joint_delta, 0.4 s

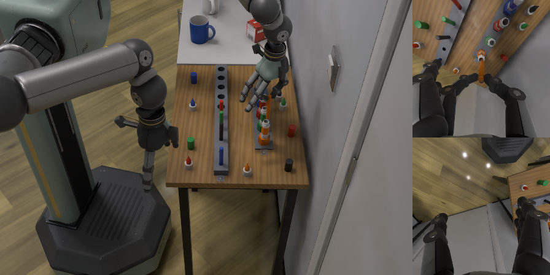R joints 139 57 -128 128 -79 23 64, 418 -301 261, 0 0 -100, 0 100 0, 126, tips 0 -75 145, 23 74 147, 0 74 147, -23 74 147. L joints 112 5 -123 66 -71 33 10, 638 69 211, 0 0 -100, 76 65 0, 7, tips 0 13 144, 23 -78 145, 0 -12 146, -23 -86 142. Torso joints 694. Base. Camera 734 -1008 1156, -18 66 -73, 97 25 -1

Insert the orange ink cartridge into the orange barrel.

L489499494476502527477493t500490496i500500500m500515494r500497497 B500500500
